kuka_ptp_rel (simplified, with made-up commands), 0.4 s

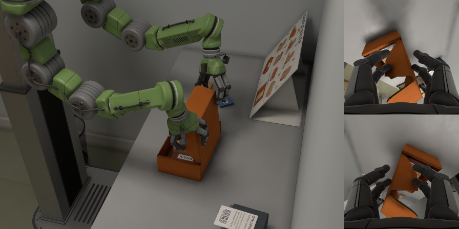R joints 9 0 52 66 147 140 -74, 562 -192 181, 17 31 -94, -92 -28 -26, 49, tips 18 -33 147, 18 32 147, -18 33 147, -18 -33 147. L joints -10 8 47 61 66 -130 -144, 580 33 182, 13 -34 -93, 87 -41 27, 50, tips 18 33 147, 18 -33 147, -18 -33 146, -18 33 146. Torso joints 747. Base. Camera 867 -1279 1253, -24 72 -65, 96 29 -4

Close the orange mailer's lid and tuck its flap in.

R: PTP_REL {A1 0.14, A2 -5.28, A3 -2.06, A4 6.17, A5 3.43, A6 -5.44, A7 2.85}
R: GRIP(49.5)
L: PTP_REL {A1 -0.34, A2 -5.27, A3 -1.45, A4 5.72, A5 -3.36, A6 4.46, A7 -3.34}
L: GRIP(50.1)
